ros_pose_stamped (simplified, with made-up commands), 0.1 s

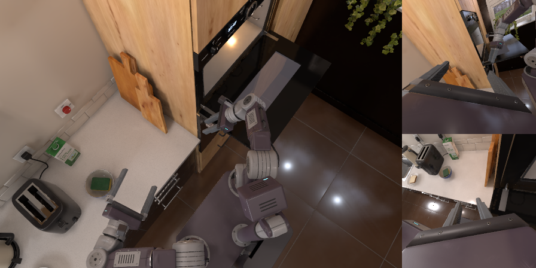R 323 -256 396, 50 40 -77, 47 -87 -14, 41. L 334 105 595, 33 -93 -17, -77 -16 -62, 110. Camera 41 129 1554, 23 -28 -93, -79 -61 -1
right_pose: {position: {x: 0.3229, y: -0.2557, z: 0.3955}, orientation: {x: -0.918, y: -0.206, z: -0.306, w: 0.147}}
right_gripper: {position: 0.0412}
left_pose: {position: {x: 0.3338, y: 0.1049, z: 0.5952}, orientation: {x: 0.443, y: -0.625, z: 0.619, w: 0.172}}
left_gripper: {position: 0.1100}

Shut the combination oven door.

right_pose: {position: {x: 0.2878, y: -0.2984, z: 0.4071}, orientation: {x: -0.919, y: -0.188, z: -0.320, w: 0.136}}
right_gripper: {position: 0.0362}
left_pose: {position: {x: 0.3340, y: 0.1047, z: 0.5952}, orientation: {x: 0.444, y: -0.625, z: 0.619, w: 0.172}}
